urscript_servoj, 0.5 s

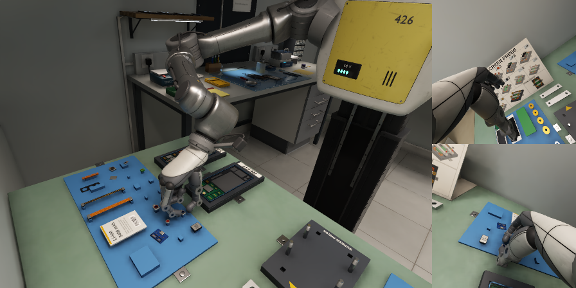R joints 56 48 -66 103 -147 65 -95, 624 -105 820, 5 19 -98, 99 -11 3, 4, tips 17 36 123, 18 65 124, 7 47 80, -11 43 71. L joints 53 77 -36 132 64 -86 64, 589 306 1112, 0 0 -100, -100 0 0, 104, tips 9 10 133, 25 -112 135, 7 -113 135, -11 -113 131. Torso joints 721. Base. Camera 849 219 1229, -60 -63 -50, -75 65 7
servoj([0.9781, 0.8290, -1.1598, 1.8011, -2.5643, 1.1374, -1.6614]) # right
rq_move(245) # right
set_thumb([0.017, 0.036, 0.123]) # right
set_index([0.018, 0.065, 0.124]) # right
set_middle([0.007, 0.047, 0.080]) # right
set_ring([-0.011, 0.043, 0.071]) # right
servoj([0.9229, 1.3395, -0.6215, 2.2983, 1.1216, -1.4957, 1.1128]) # left
rq_move(0) # left
set_thumb([0.009, 0.010, 0.133]) # left
set_index([0.025, -0.112, 0.135]) # left
set_middle([0.007, -0.113, 0.135]) # left
set_ring([-0.011, -0.113, 0.131]) # left
set_torso([0.721])
set_base([0.000, 0.000, 0.0000])

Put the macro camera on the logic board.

servoj([0.9761, 0.8294, -1.1603, 1.8023, -2.5675, 1.1365, -1.6600]) # right
rq_move(255) # right
set_thumb([0.019, 0.045, 0.123]) # right
set_index([0.020, 0.057, 0.124]) # right
set_middle([0.006, 0.047, 0.079]) # right
set_base([0.000, 0.000, 0.0001])
